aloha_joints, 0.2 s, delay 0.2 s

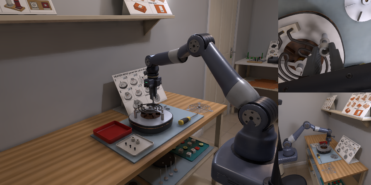R joints 7 52 50 0 77 -6, 650 -73 157, 1 -1 -100, -2 -100 1, 19. Torso joints 539. Base. Camera -108 803 571, 67 -67 -31, -72 -69 -5
[0.123, 0.908, 0.878, -0.004, 1.342, -0.104, 0.17, 0.539, 0.000, 0.000, 0.000]

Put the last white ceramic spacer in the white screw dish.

[0.058, 0.813, 0.987, -0.005, 1.330, -0.039, 0.00, 0.539, 0.000, 0.000, 0.000]
